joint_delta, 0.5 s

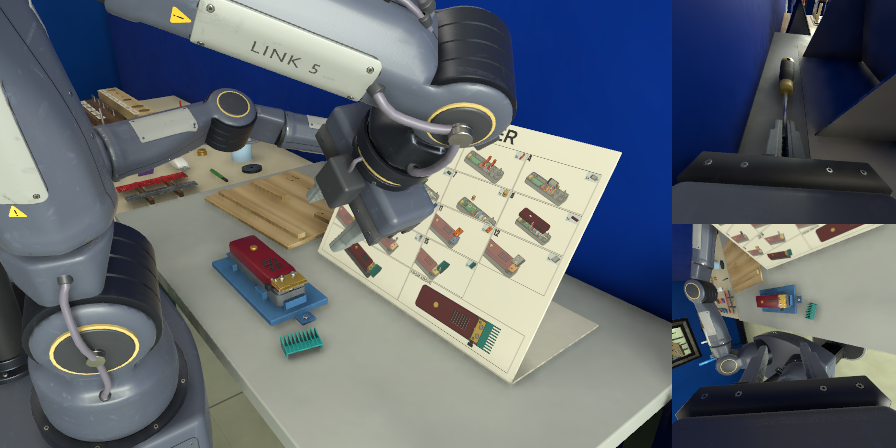R joints 15 -8 -15 111 20 89 -33, 283 -263 241, 0 71 -71, 0 -71 -71, 46. L joints 6 85 31 29 10 69 83, 686 -29 16, 0 -87 -50, -100 0 0, 5. Torso joints 532. Base. Camera 17 -665 469, 50 74 -44, 82 -57 -3

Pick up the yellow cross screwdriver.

L542479496515501530477495 B500500500
